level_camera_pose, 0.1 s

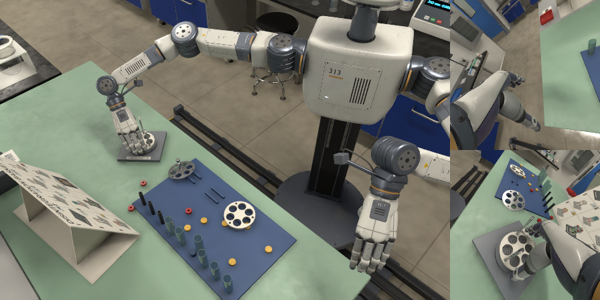R -373 961 943, 11 99 2, 43 -2 -90, 96, tips 15 -12 123, 21 106 124, 4 106 125, -12 107 122, -28 104 102. L 265 778 407, 0 100 0, 36 0 93, 96, tips 15 12 123, 21 -106 124, 4 -106 125, -13 -107 122, -28 -104 102. Base. Camera 1008, -4 74 67, 100 6 0
R407740486511599502543498410096t500500500i500500500m500500500r500500500l500500500 L566695352500600500536500593096t500500500i500500500m500500500r500500500l500500500 B500500500

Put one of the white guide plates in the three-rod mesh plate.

R407732486511599502543497410096t500499500l500499501 L566694352
